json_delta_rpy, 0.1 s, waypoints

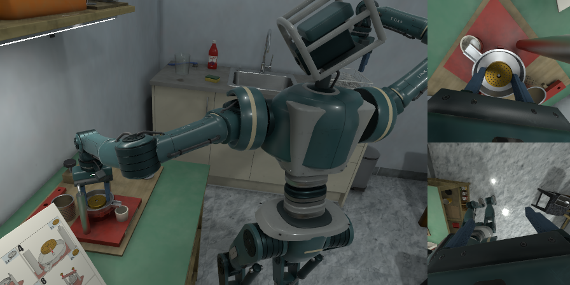R 292 -298 1291, 0 0 -100, 0 -100 0, 110. L 138 643 891, -9 -1 -100, -17 99 0, 57. Base. Camera -639 503 1533, 84 -26 -49, -25 -97 8

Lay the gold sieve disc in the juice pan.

{"right": {"position": {"x": 0.1, "y": 0.6, "z": 0.6}}, "left": {"position": {"x": 0.0, "y": 0.3, "z": -0.4}, "rotation": {"roll": 0.0, "pitch": 0.0, "yaw": -0.3}, "grip": 0.44}, "base": {"forward": 0.2, "left": -0.2, "turn_left": 0.0}}
